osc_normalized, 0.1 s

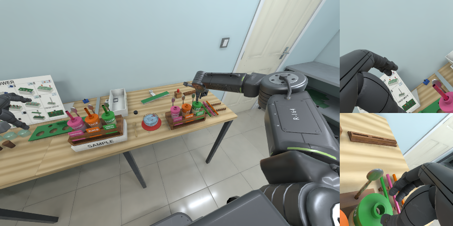R 632 -410 166, 2 0 -100, 64 -77 2, 28, tips 13 19 104, 20 59 105, 5 59 106, -8 34 55, -18 33 50. L 545 320 347, 52 0 -85, -85 0 -52, 81, tips 13 8 104, 20 -87 105, 5 -87 106, -9 -34 55, -18 -33 50. Base. Head -20 43. Camera 132 -29 599, 68 -25 -68, -35 -94 0

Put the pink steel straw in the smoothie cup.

[0.000, -0.001, 0.082, -0.001, 0.023, -0.028, 0.48, 0.000, 0.000, 0.000, 0.000, -0.011, 0.000, 0.000, 0.000, 0.000, 0.000, 0.000, 0.000, 0.000, 0.000, 0.000, 0.000, 0.000, 0.000, 0.000, 0.000, 0.000, -1.00, 0.000, 0.000, 0.000, 0.000, 0.000, 0.000, 0.000, 0.000, 0.000, 0.000, 0.000, 0.000, 0.000, 0.000, 0.000, 0.000, 0.000, 0.000, 0.000, 0.000]
